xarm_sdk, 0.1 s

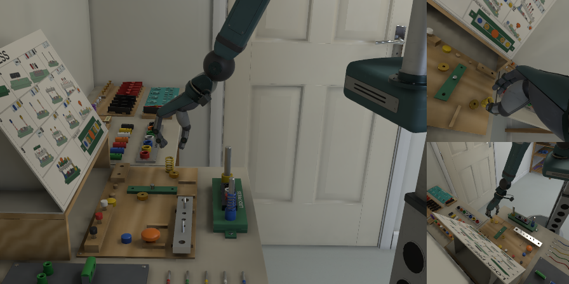R 370 521 90, 0 0 -100, 53 85 0, 33, tips 15 23 125, 24 71 126, 6 71 125. Base. Camera -768 759 558, 89 -27 -37, -28 -96 3
arm.set_servo_cartesian([369.8, 521.2, 89.9, -179.8, -0.1, 147.7])
arm.set_gripper_position(291)
arm.move_thumb(15.3, 22.9, 124.7)
arm.move_index(24.2, 70.7, 125.5)
arm.move_middle(6.5, 70.7, 125.4)
base.move(0.0, 0.0, 0.0)

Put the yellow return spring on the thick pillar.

arm.set_servo_cartesian([386.6, 523.5, 70.0, -180.3, 0.1, 146.8])
arm.move_thumb(15.5, 22.9, 124.7)
arm.move_index(24.2, 70.6, 125.5)
arm.move_middle(6.5, 70.6, 125.3)
